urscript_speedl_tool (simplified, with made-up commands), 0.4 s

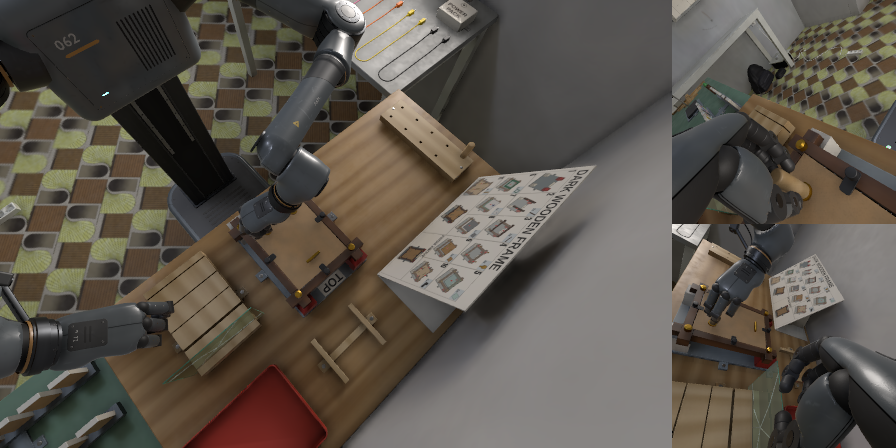R -284 558 23, 1 100 0, 97 -1 23, 9, tips 17 28 108, 25 64 109, 6 44 75, -13 40 66. L -135 691 248, 2 100 1, 94 -2 35, 21, tips 17 -28 123, 25 -66 125, 6 -66 125, -13 -41 60. Base. Camera 805, 4 94 34, 100 -4 0

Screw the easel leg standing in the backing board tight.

right: speedl(in_tool([0.000, 0.000, 0.000, 0.00, 0.00, 0.00]), a=5)
right: rq_move(232)
right: set_thumb([0.000, 0.000, 0.000])
right: set_index([0.000, 0.000, 0.000])
right: set_middle([0.000, 0.000, 0.000])
right: set_ring([0.000, 0.000, 0.000])
left: speedl(in_tool([0.003, -0.002, 0.000, 0.00, 0.03, -1.91]), a=5)
left: rq_move(197)
left: set_thumb([0.000, 0.000, 0.000])
left: set_index([0.000, 0.000, 0.000])
left: set_middle([0.000, 0.000, 0.000])
left: set_ring([0.001, 0.000, 0.008])
set_base([0.000, 0.000, 0.000])
